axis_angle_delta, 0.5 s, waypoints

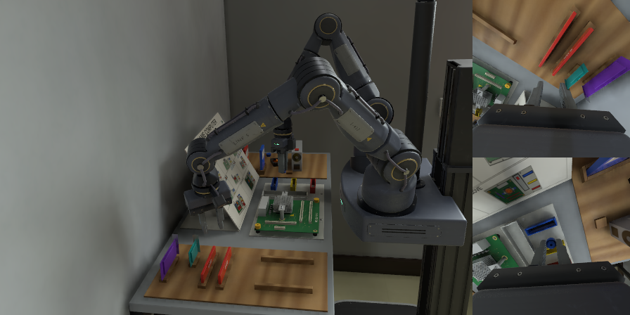R 377 -177 71, 0 5 -100, -29 -95 -5, 20. L 526 321 104, 0 -23 -97, 87 47 -11, 33. Base. Camera 257 1326 679, 18 -92 -35, -98 -17 -5

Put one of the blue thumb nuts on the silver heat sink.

right position: -0.4 3.0 2.6; rotation: 0.41 0.16 -0.90 36.0; gripper: 1.4
left position: -6.5 -2.8 2.7; rotation: -0.40 0.35 0.85 38.8
base: 0.0 0.0 0.0
